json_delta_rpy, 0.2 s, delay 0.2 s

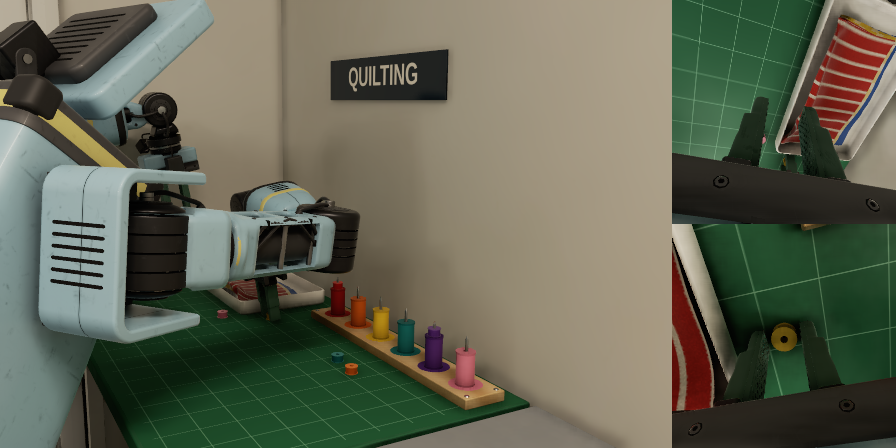R 627 -96 15, 11 -9 -99, -60 -80 0, 28. L 672 149 196, 15 -9 -98, 83 -53 17, 28. Base. Camera -527 -767 418, 90 41 -17, 42 -91 0

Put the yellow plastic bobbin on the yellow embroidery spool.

{"right": {"grip": 0.14}}
